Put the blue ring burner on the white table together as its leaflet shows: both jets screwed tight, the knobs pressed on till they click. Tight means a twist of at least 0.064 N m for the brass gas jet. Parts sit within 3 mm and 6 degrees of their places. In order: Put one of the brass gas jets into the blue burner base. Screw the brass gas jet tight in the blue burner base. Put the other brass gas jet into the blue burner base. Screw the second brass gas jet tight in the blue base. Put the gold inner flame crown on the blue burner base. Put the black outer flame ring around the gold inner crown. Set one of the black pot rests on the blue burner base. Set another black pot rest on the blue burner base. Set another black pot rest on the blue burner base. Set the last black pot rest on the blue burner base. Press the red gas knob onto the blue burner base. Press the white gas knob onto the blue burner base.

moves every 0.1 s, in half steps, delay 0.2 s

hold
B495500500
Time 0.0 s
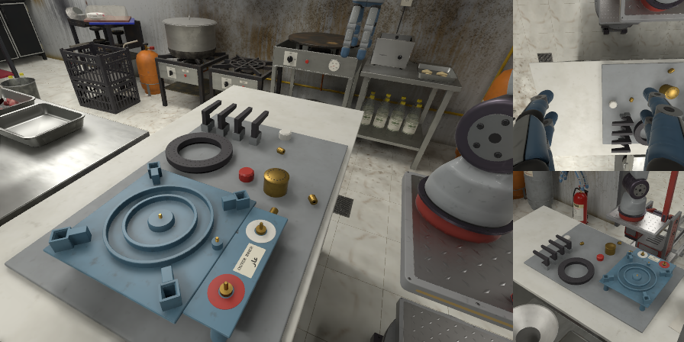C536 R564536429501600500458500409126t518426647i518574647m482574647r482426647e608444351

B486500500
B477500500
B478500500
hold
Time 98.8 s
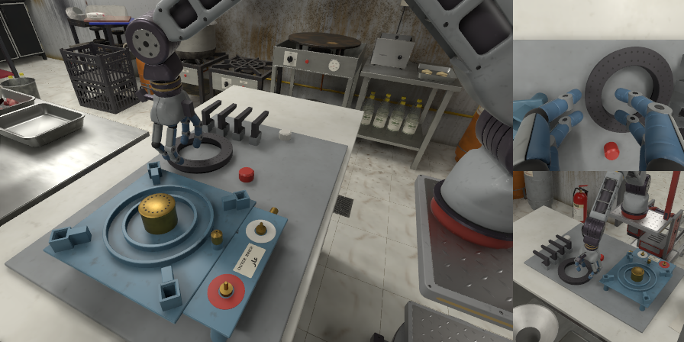C536 R457589386505599511541488590048t519468647i518532647m482532647r482468647e536482361

R501530498t500502500i500498500m500498500r500502500
R501528498t500506500i500495500m500495500r500505500
R500524500t500509500i500491500m500491500r500509500
R498514499t500511500i500489500m500489500r500511500
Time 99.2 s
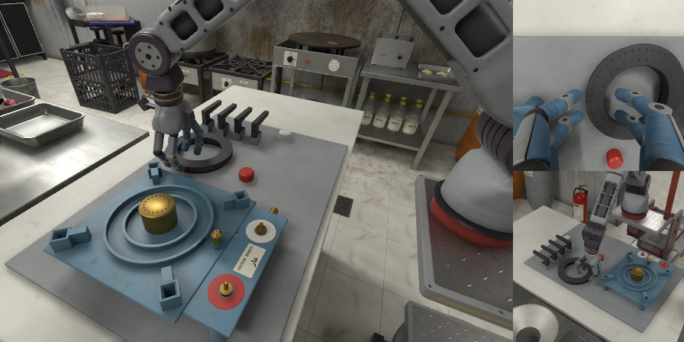C536 R458594385505599511541488590048t519468647i518532647m482532647r482468647e534484361

Rt500511500i500488500m500488500r500512500
R500500500t500500499i500488500m500488500r500512500
Rt500501499i500498499m500499499r500501499
Rt500512495i500486494m500487494r500514494
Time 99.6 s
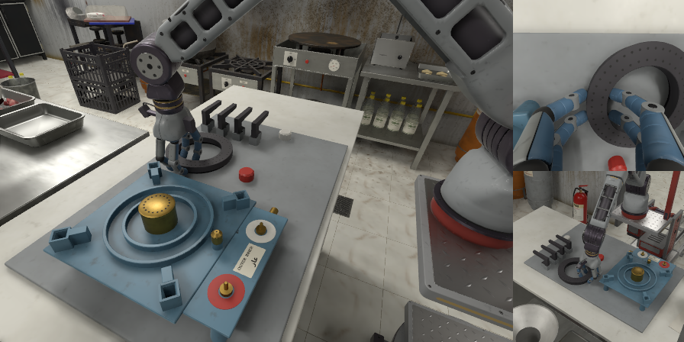C536 R457598385505599511541488590028t519478647i518522647m482522647r482477647e533486362

Rt500523492i500474488m500475488r500528487
Rt500529488i500465482m500466483r500537481
hold
Ri500465482
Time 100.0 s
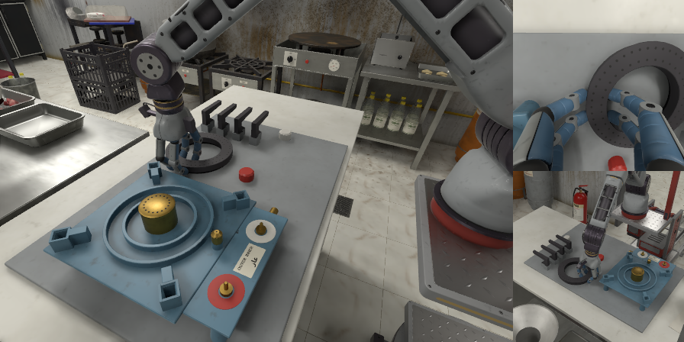C536 R457598385505599511541488590025t519479646i518520646m482519646r482479646e533486362

Rt499526488m500466483
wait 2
R500496500505502498500
R500492500510502495500
R500490500511500493500
R498486499513500494500
R499484497513500494500i500464481m500465482r500533484
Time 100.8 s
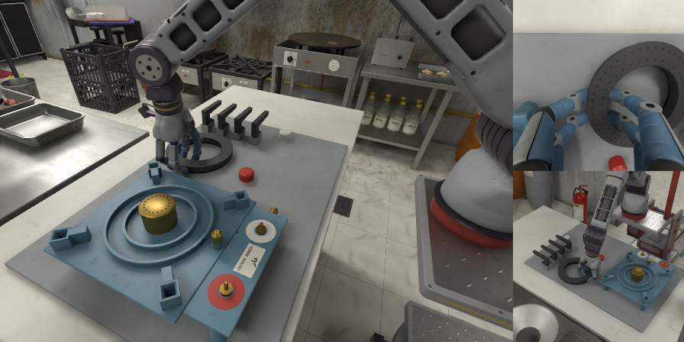C536 R457598385506599514542485590025t519480646i518520647m482520646r482480646e533486361

R500484496513500494500
R499486497514500492500t500524490m500463480
R499482497514500492500
R499462497t500522491i500461479r500530486
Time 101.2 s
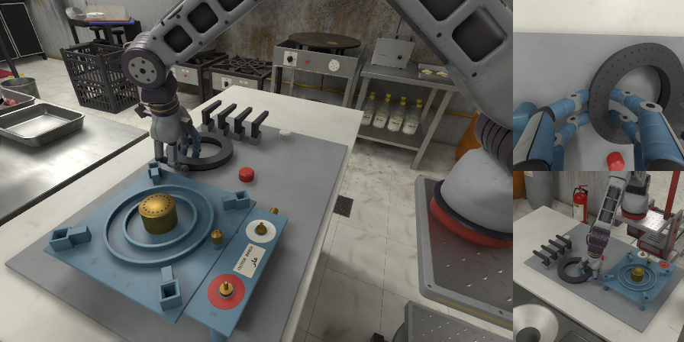C536 R457596385509597521541478588025t519481645i518522648m482522648r482481645e532487359

R500438494
R500414478507500498500
R498412459
R496428437
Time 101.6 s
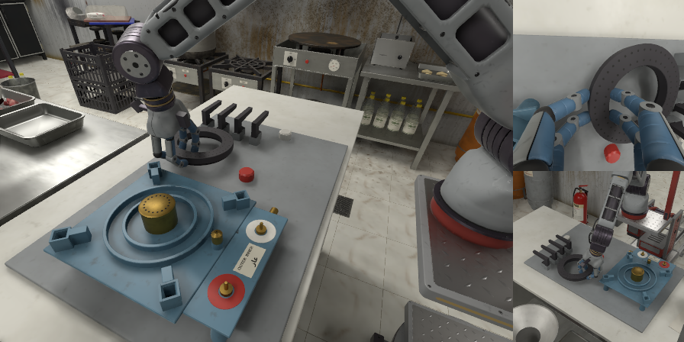C536 R457590385511596524541473587025t519482645i518523648m482522648r482482645e533485357

R493452421503500497500
R493470410
R492474407
R493480405503500497500
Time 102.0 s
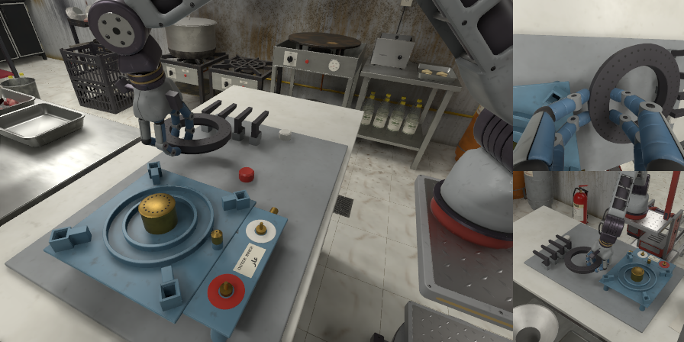C536 R457577374511596525541473587025t519482645i518523648m482522648r482482645e537480351

R494480408i500461477m500462478r500529487
R494478408
R494478408
R493478405503500499500
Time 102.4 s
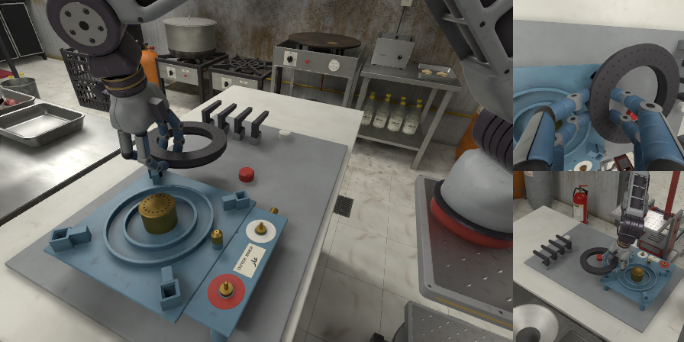C536 R455574355511596524541474587025t519482645i518523648m482522648r482482645e537479342

R495480406
R494478408t499521492i500460477r500529488
R494480408503500497500
R494480408
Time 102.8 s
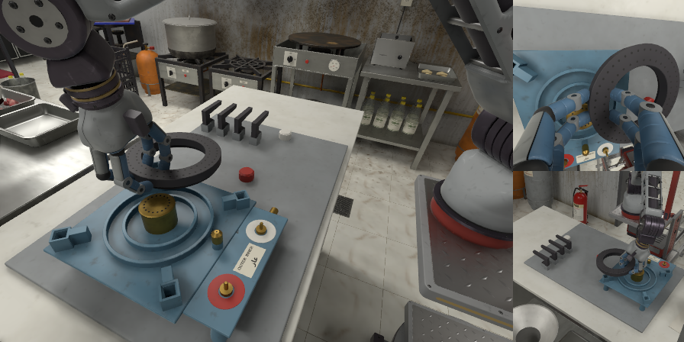C536 R454571336510597523541475588025t519482645i518523648m482522648r482482645e537480333

R494488412
R497510435
R498538461m500461478
R499550485503500499500
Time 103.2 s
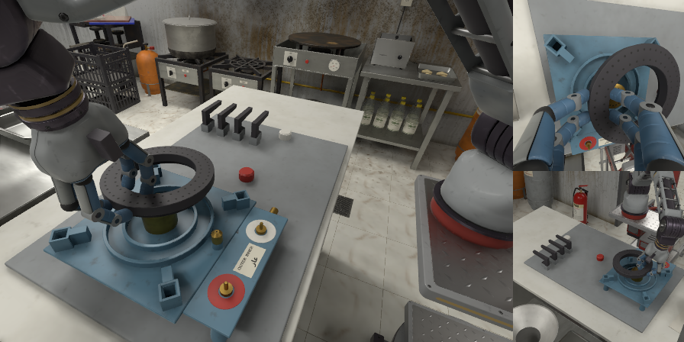C536 R453568317510597523541475588025t519482645i518523648m482522648r482481645e536484325

R500542496
R502522501
hold
hold
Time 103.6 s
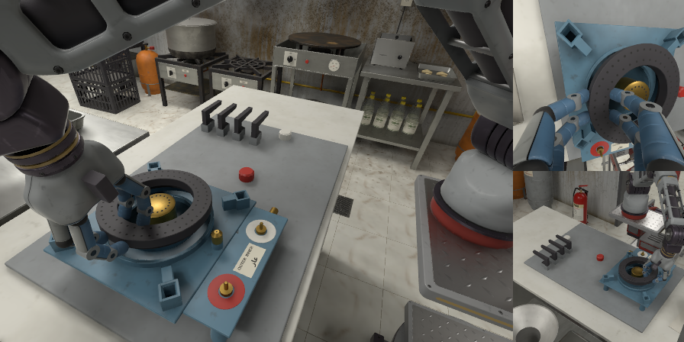C536 R453577312510597522541476588025t519481646i518523648m482522648r482481645e533488322

Ri500460476m500462477
R500494500506500496500
R500494500508500496500
hold
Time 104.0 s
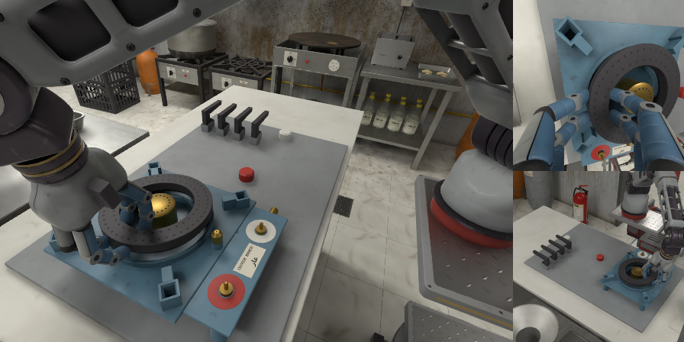C536 R453579312510597522541476588025t519481646i518523648m482522648r482481645e533488322

Rt499521492r501528488
R500492500506500496500
hold
hold
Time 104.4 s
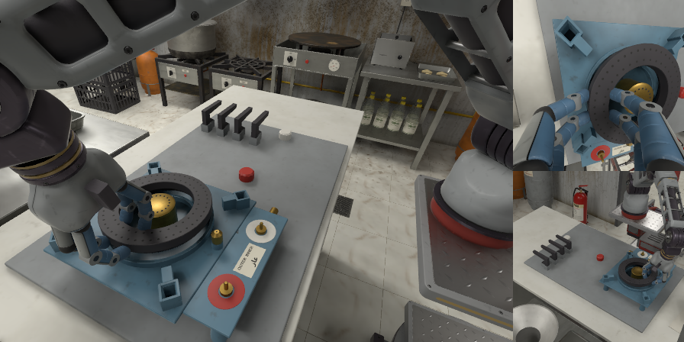C536 R453579312510597523541475588025t519481646i518523648m482522648r482481645e533488322

R503494499
hold
Ri500460475m500461477r501528489
R500494500
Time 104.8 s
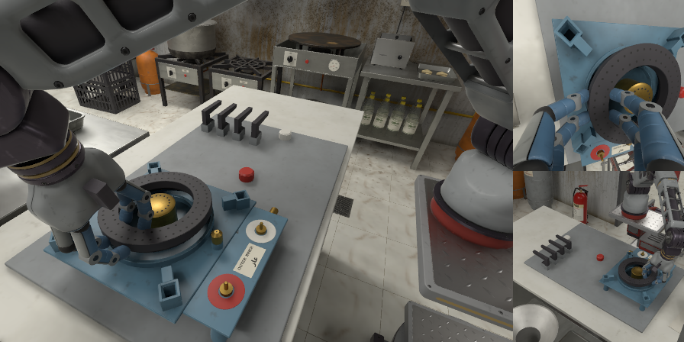C536 R453579312511597523541474588025t519481646i518522648m482522648r482481645e533489321

R500498500504500500500
R500502500
R500504500
R500504500503500497500
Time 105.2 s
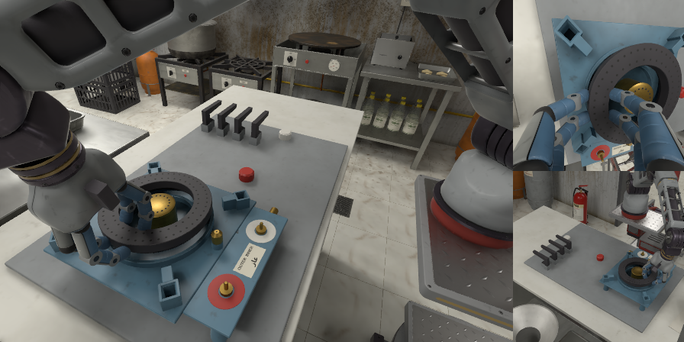C536 R453579312511597523541475588025t519481646i518522648m482521648r482481645e533489321

R500502500
R502502501
R500502500t500521493i500460475m500461476
R500504500
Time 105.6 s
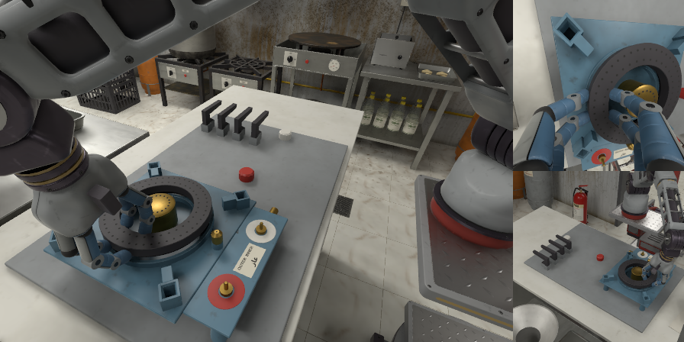C536 R453581312510597522541475588025t519481646i518522648m482521648r482481645e532489322

R500502500
R503502499
R503504499
hold
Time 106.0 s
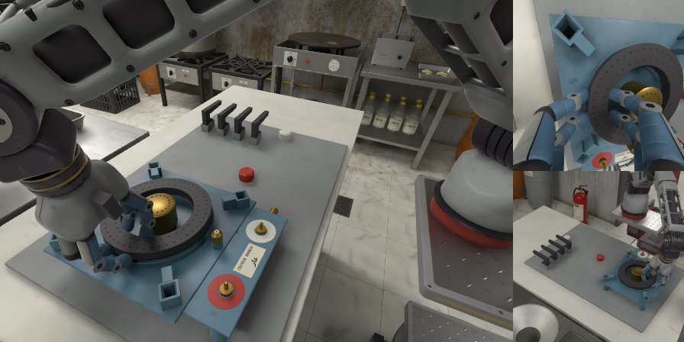C536 R452583312510597522541475588025t519480646i518522648m482521647r482480646e532490322

R500494500t499521492i500460474r500528490
hold
hold
hold
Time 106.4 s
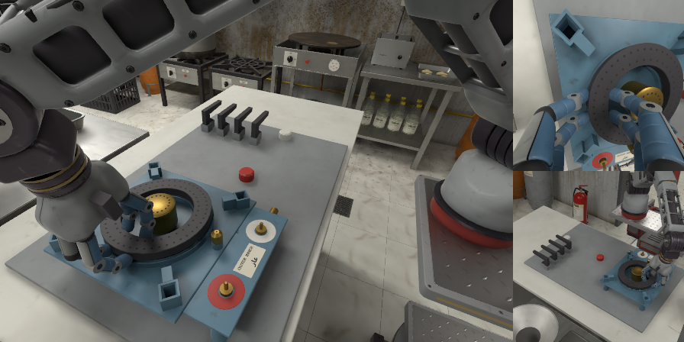C536 R452583312511597522541475588025t519480646i518522648m482521647r482481646e532490322

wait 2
Rt500520493i500462478m500463480r500527491
R502500501500500500500t500510497i500479491m500480492r500513497
R502498501t500499500i500499500m500499500r500501500
Ri500501500m500500499r500499500
R501496498t500499500m500500499
R501498498504500500500i500500499m500500499r500499499
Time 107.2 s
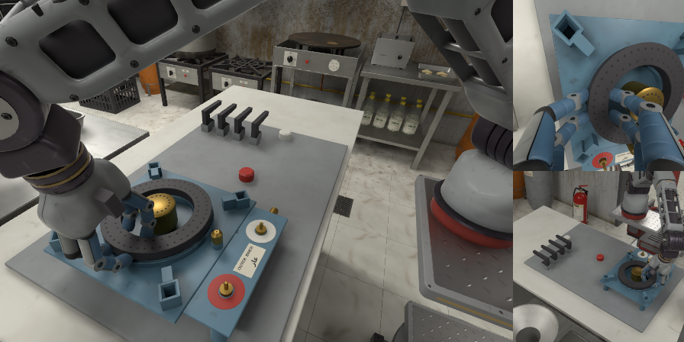C536 R453583313510597520541478588027t519480647i518523648m482522648r482480646e532489322

Rt500499500i500501500m500501500r500499500
Rt500495500i500505499m500505500r500495500
R500500500t500494500r500494501
Rt500496500i500503499m500504499r500496501
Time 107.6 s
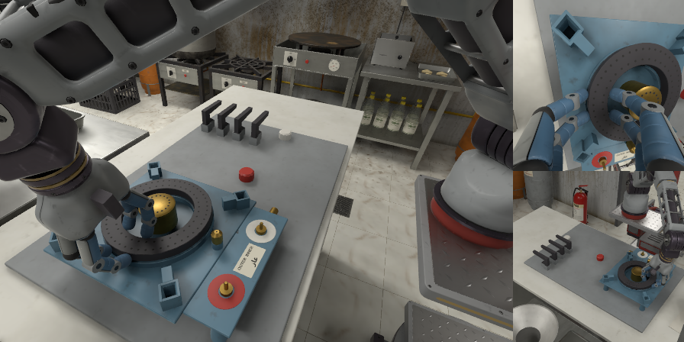C536 R453583312510597522541476588031t519478647i518525648m482524647r482478646e532489322

R500498500i500500499m500501499
R500480500m500499499
R501454503500498500500t499502500i500499500r500501500
R507444522497490501500t499505500i500496500m500495500r500505500
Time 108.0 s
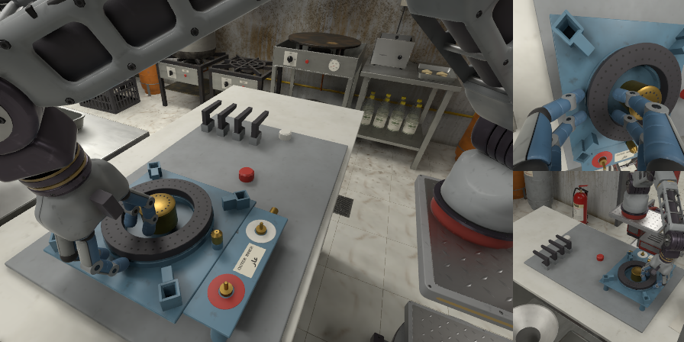C536 R453583312510597523541475588039t519473647i518528647m482528647r482473647e532490321

R513450550497482501500t500506500i500495500r500506500
R520468584496470500500t500505500i500495500m500496500
R525488610495460502500t500501500i500499500m500499500r500501500
R531500629493454502500t500505499i500495499m500494499r500506499
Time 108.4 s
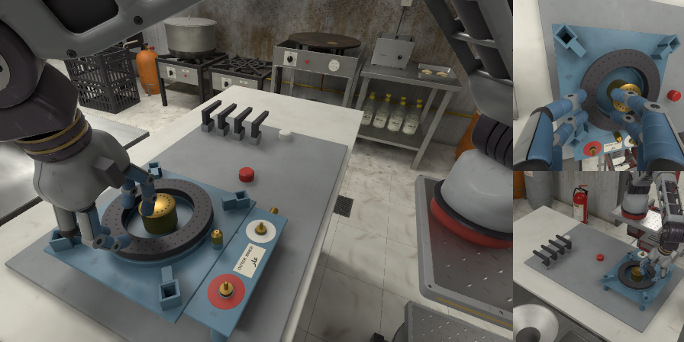C536 R454573317508597522536476590032t518477647i518525646m482525646r482477647e536483325

R532500632493452502500t500501500i500498500m500498500r500501500
R530500631493452502500m500498500
R530502631493452502500
R530502631494452500500t500499500
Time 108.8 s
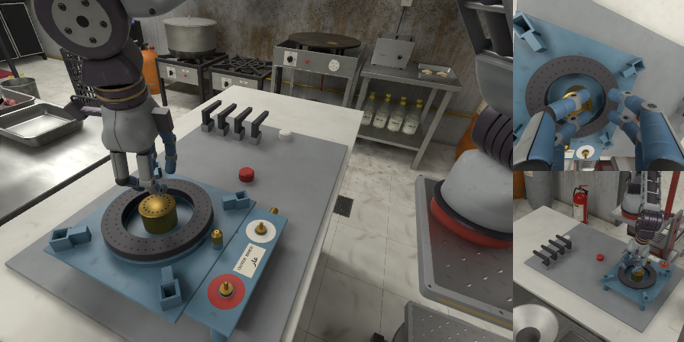C536 R459572341501598519507481598024t518481646i518521646m482520646r482481646e544472338

R530502631494452498500
R530500631494452498500
R529502633494452498500
R529500633494452498500
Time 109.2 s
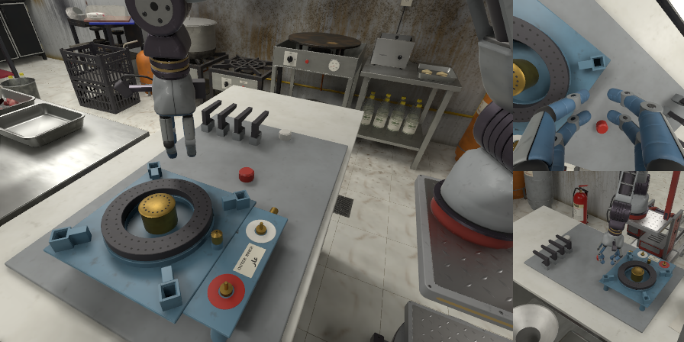C536 R464572367496599513474486595025t518480647i518521646m482521646r482480647e551467351

R529502633495452496500
R530502631495452496500
R528502630495452496500
R528502630496452494500
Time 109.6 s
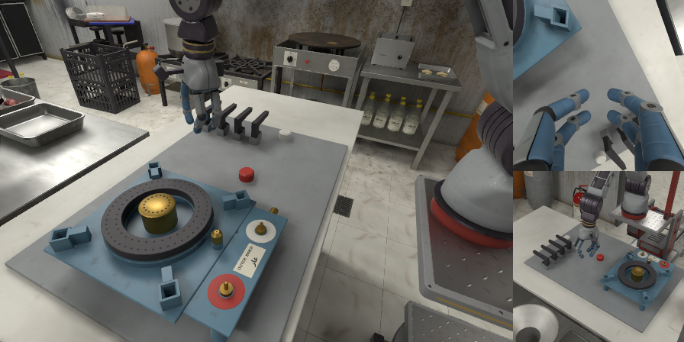C536 R470573394495600507443492582025t518480647i518521646m482521646r482480647e553467365

R528504630498452495500
R526506619498456495500
R523508603498462495500
R515520568500474496500
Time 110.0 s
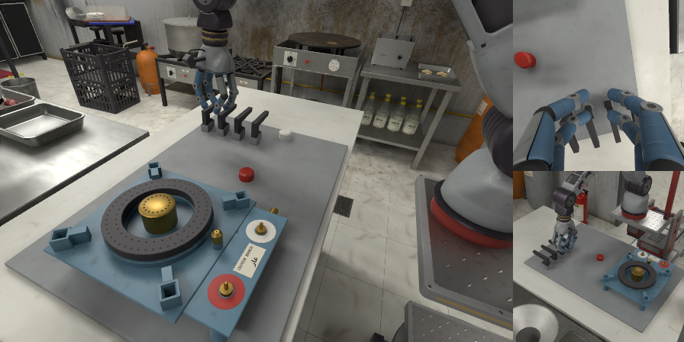C536 R476573421497600502419497559025t518480647i518521646m482521646r482480647e553471379

R508530535501488498500
R500526511
hold
hold
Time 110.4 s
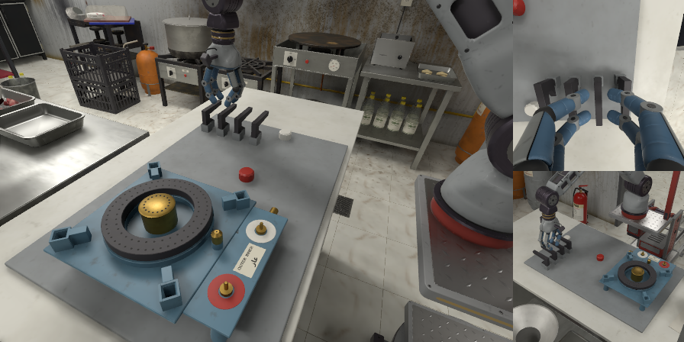C536 R479577436499600500409500542025t518480647i518521646m482521646r482480647e552477387

hold
R501500498500498500500
hold
R500500500
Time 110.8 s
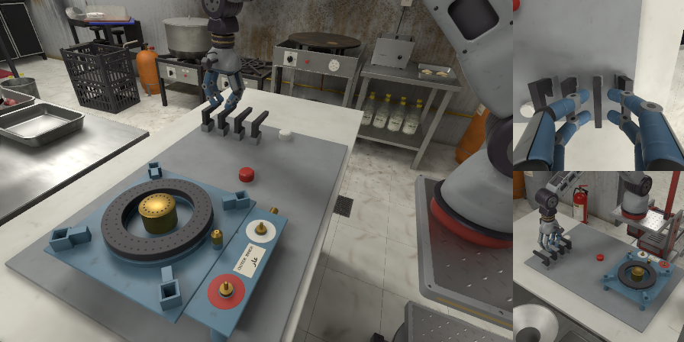C536 R479578436499600500409499542025t518480647i518521646m482521646r482480647e551478388

hold
hold
R500518500
R503536499t500502500i500499500m500499500r500502500
R503544499t500505500i500495500m500496500r500505500
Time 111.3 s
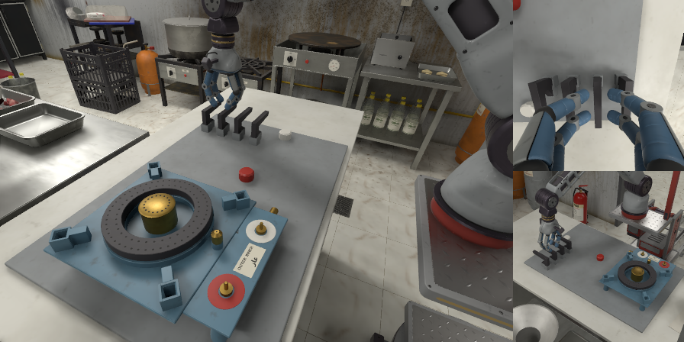C536 R479579436499600500409499542025t518480647i518521646m482521646r482480647e551478388

R501534498t500505500
R500522500t500505500i500495500m500496500r500505500
Rt500505500i500495500m500496500r500505500
Rt500505500i500495500m500496500r500505500
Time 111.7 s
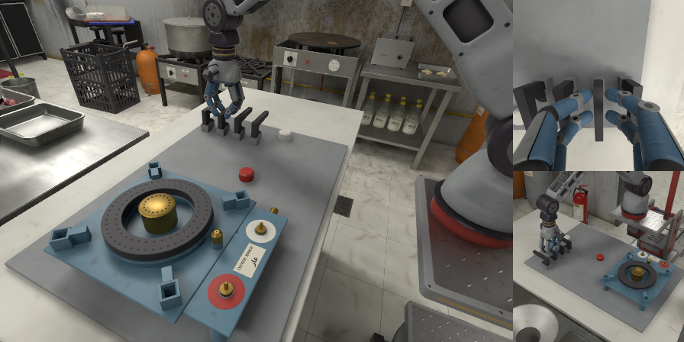C536 R479586436500600500409500542017t518484647i518517646m482518646r482484647e549480389

Rt500502500i500495500m500496500
Rt500500499i500500499m500499501r500501500
Rt500507497i500491496m500492497r500510496
Rt500514494i500483492m500483492r500519491
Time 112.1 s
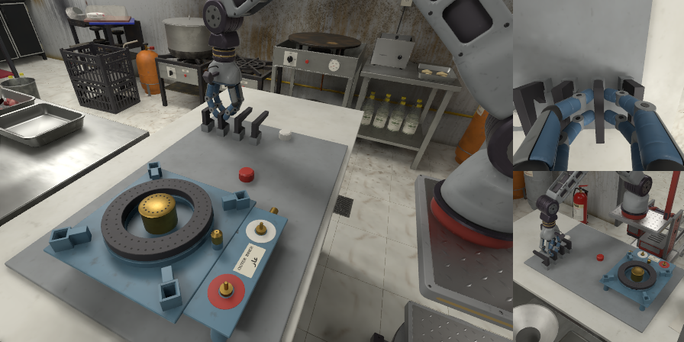C536 R479587436499600500409500542011t518487647i518514647m482515647r482487647e549480389

Rt500518492i500476489m500477488r500525487
Rt500517492i500476488m500477488
R500484500i500476488
R500456500
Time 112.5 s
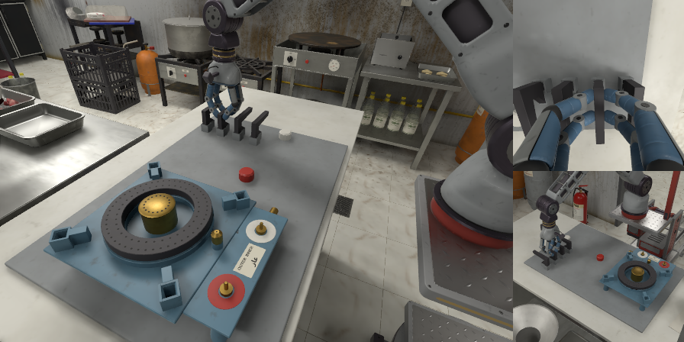C536 R479587436500600500409500542008t518489646i518513646m482513646r482489646e549480389

R495432490500502500500
R488424470500506500500
R474438437500512500500
R459458404500518500500
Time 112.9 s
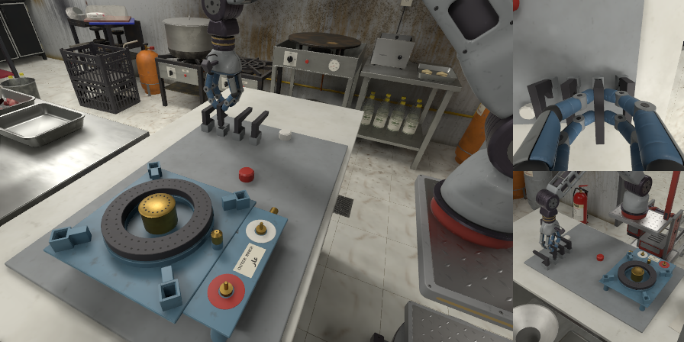C536 R479578435500600500409500542008t518489646i518513646m482513646r482489646e551478388

R449478380500522500500
R447482373500524500500
R447482373498526499500
R446482371498526499500
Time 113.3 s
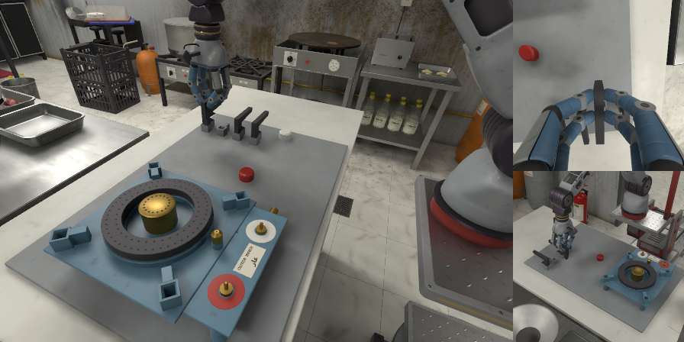C536 R470570415499600501416499554008t518489646i518513646m482513646r482489646e551473378

R446484371498524499500
R446482371500524500500
R445484373500524500500
R446484371498524499500
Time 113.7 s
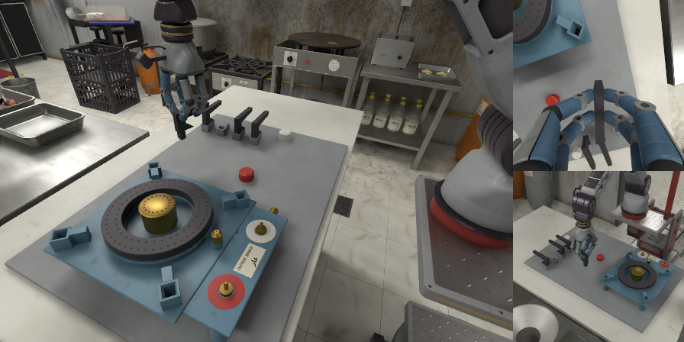C536 R460567389500600500427500568008t518489646i518513646m482513646r482489646e547472366

R447484373497524501500
R447482373497526501500
R447480373500526500500
R446484371500524500500
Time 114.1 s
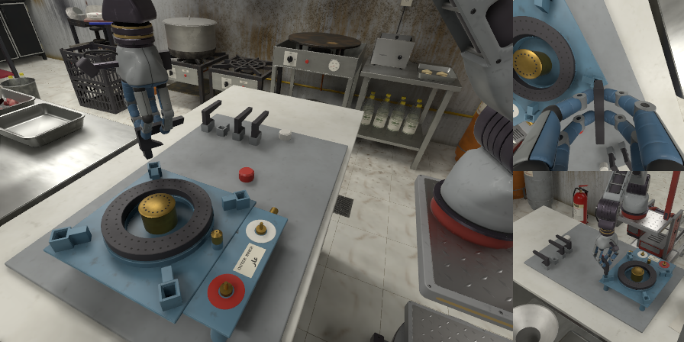C536 R449564362500600500440500580008t518489646i518513646m482513646r482489646e541476354

R446484371500524500500
R447484373497524501500
R451494386497522501500
R460510406500518500500
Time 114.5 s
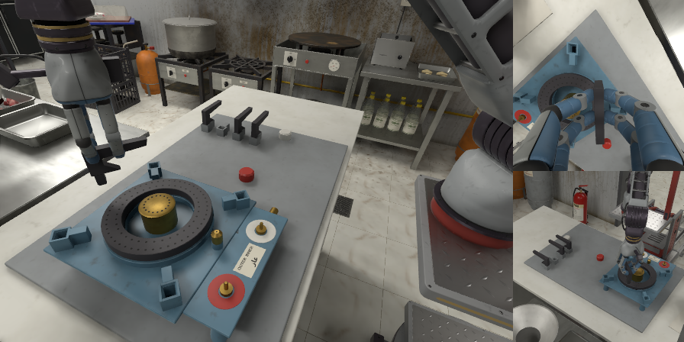C536 R439560336500600501455499589008t518489646i518513646m482513646r482489646e533483342

R473528436500512500500
R487540467
R496534492
R500518500
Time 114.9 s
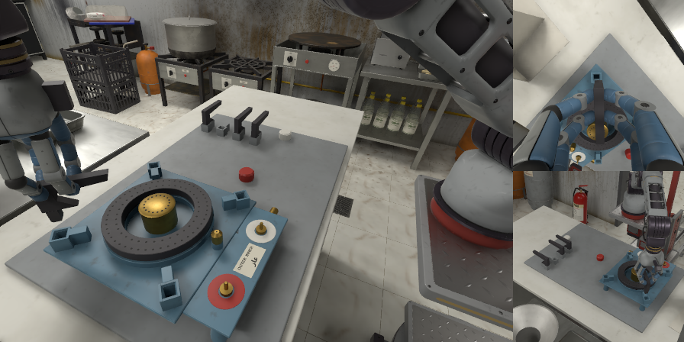C536 R432563319500600501465499594008t518489646i518513646m482513646r482489646e526496332

hold
R500498500500502500500
hold
R500498500500500500500
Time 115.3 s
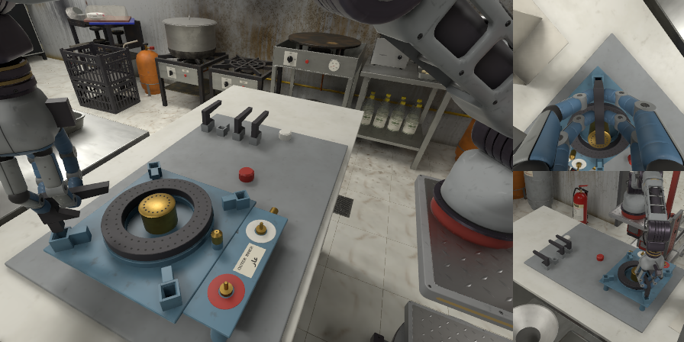C536 R432567318500600500465500594008t518489646i518513646m482513646r482489646e525497331

R500498500
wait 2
R500500500
R500506500
R500510500
R500510500
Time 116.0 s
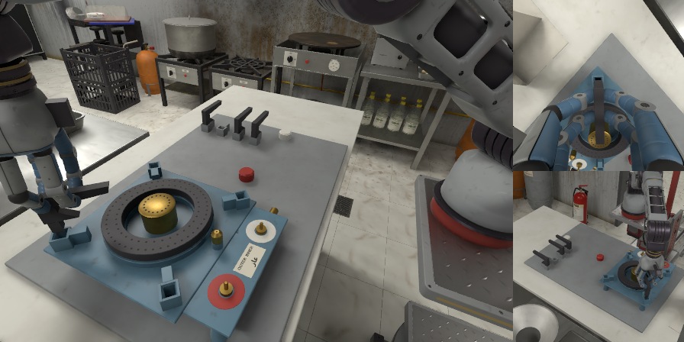C536 R431567318500600500465500594008t518489646i518513646m482513646r482489646e525497331

R500510500
R500510500
R500512500
R500512500
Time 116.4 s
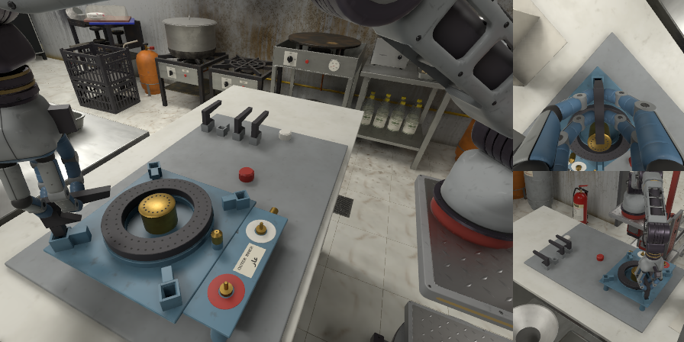C536 R431569318500600500465500594008t518489646i518513646m482513646r482489646e525498331

R500512500
R500510500
R500510500
R500512500
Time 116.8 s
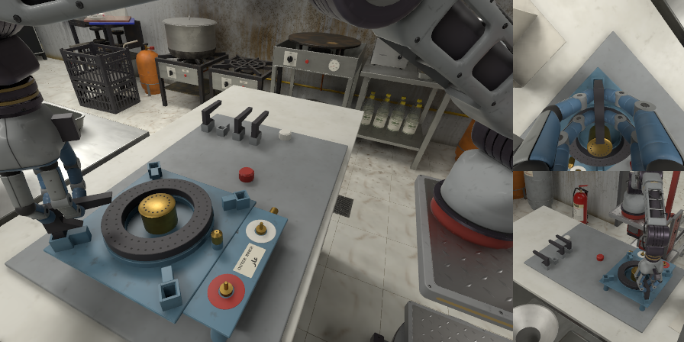C536 R431572318500600500465500594008t518489646i518513646m482513646r482489646e525498331

R500508500
R500504500
hold
hold
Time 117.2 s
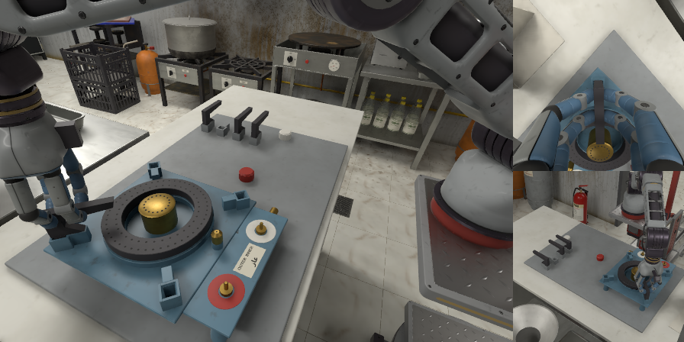C536 R431574318500600500465500594008t518489646i518513646m482513646r482489646e524499331

Rt500509496i500487495m500487495r500514494
Rt500501500i500499500m500499500r500501500
R500498500t500499500i500501500m500501500r500499500
R500498500
R500498500t500499499i500500499m500500499r500500499
Ri500501499m500501499r500500499
Rt500496500i500504500m500504500r500496500
Rt500492500i500507500m500507500r500492500
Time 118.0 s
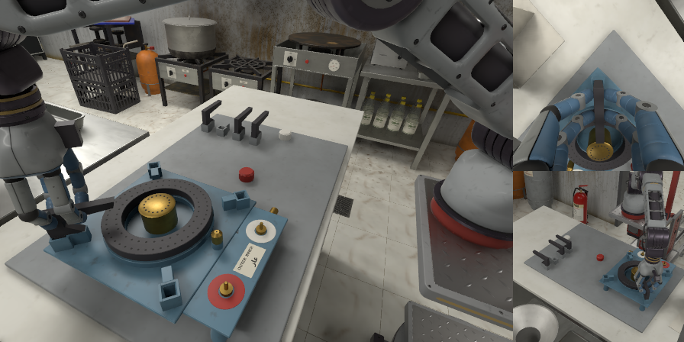C536 R431574318500600500465500594013t518486646i518515646m482515646r482487647e524498331

Rt500494500i500506501m500506501
Ri500503501m500503501r500496500
R500496500m500500501
R501474503i500499500m500499500
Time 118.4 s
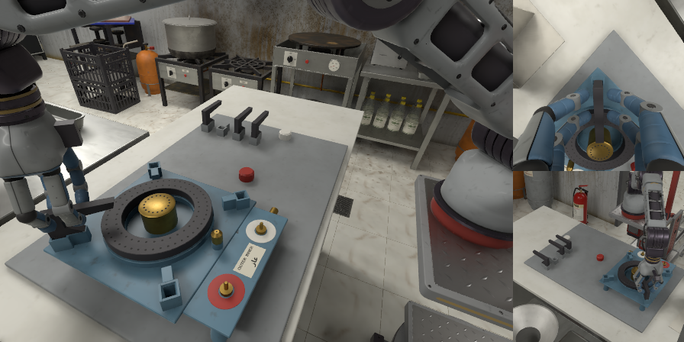C536 R431574318500600500465500594025t518480646i518521646m482521646r482480647e524498331

R502452507
R508446529500496500500
R517462558500490500500
R528480592500484500500
